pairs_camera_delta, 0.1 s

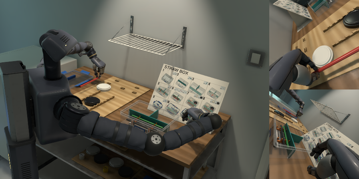R 266 169 1527, -21 57 79, -26 -82 52, 26, tips 15 26 124, 24 67 125, 6 67 125, -10 40 66, -22 39 59. L -255 -92 2102, -7 89 44, -87 -27 41, 0, tips 15 -37 125, 16 -57 126, 6 -45 64, -10 -42 57, -22 -41 52. Base. Camera 1705, 6 -90 -43

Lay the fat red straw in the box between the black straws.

R: position x=+0 y=+0 z=-1 grip=+1 thumb thumb_x=+0 thumb_y=+0 thumb_z=+0 index index_x=+1 index_y=+1 index_z=+0 middle middle_x=+0 middle_y=+0 middle_z=+0 ring ring_x=+0 ring_y=+0 ring_z=+0 little little_x=+0 little_y=+0 little_z=+0 | L: position x=+17 y=-16 z=-40 rotation rx=+0.9 ry=-8.2 rz=-3.3 thumb thumb_x=+1 thumb_y=-9 thumb_z=-2 index index_x=+1 index_y=+9 index_z=-3 middle middle_x=+0 middle_y=+0 middle_z=+0 ring ring_x=+0 ring_y=+0 ring_z=+0 little little_x=+0 little_y=+0 little_z=+0 | base forward=+0 left=+0 turn_left=+0.0
